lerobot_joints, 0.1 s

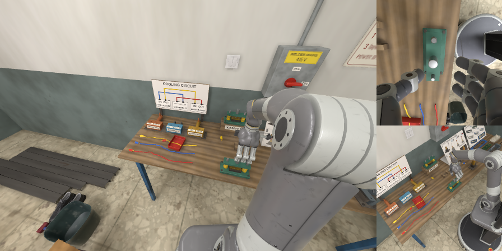R joints 19 7 -2 114 -21 73 155, 464 -155 190, -4 0 -100, -96 27 4, 57, tips 0 -41 176, 30 39 178, 0 39 178, -30 39 178. Torso joints 666. Base. Camera 26 154 747, 78 -2 -63, -3 -100 0
{"j1.pos": 19.1, "j2.pos": 6.5, "j3.pos": -1.6, "j4.pos": 113.9, "j5.pos": -20.6, "j6.pos": 72.6, "j7.pos": 154.7, "grip.pos": 38, "thumb_x.pos": 0.0, "thumb_y.pos": -41.2, "thumb_z.pos": 175.9, "index_x.pos": 30.3, "index_y.pos": 39.3, "index_z.pos": 178.4, "middle_x.pos": 0.0, "middle_y.pos": 39.4, "middle_z.pos": 178.2, "ring_x.pos": -30.3, "ring_y.pos": 39.3, "ring_z.pos": 178.1, "t1.pos": 665.7, "forward.pos": 0.0, "left.pos": 0.0, "turn_left.pos": 0.0}

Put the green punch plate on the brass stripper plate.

{"j1.pos": 19.2, "j2.pos": 1.5, "j3.pos": -1.9, "j4.pos": 117.1, "j5.pos": -21.8, "j6.pos": 75.4, "j7.pos": 153.4, "grip.pos": 38, "thumb_x.pos": 0.0, "thumb_y.pos": -42.4, "thumb_z.pos": 175.9, "index_x.pos": 30.3, "index_y.pos": 39.4, "index_z.pos": 178.4, "middle_x.pos": 0.0, "middle_y.pos": 39.5, "middle_z.pos": 178.2, "ring_x.pos": -30.3, "ring_y.pos": 39.5, "ring_z.pos": 178.1, "t1.pos": 665.6, "forward.pos": 0.2, "left.pos": 0.0, "turn_left.pos": 0.0}
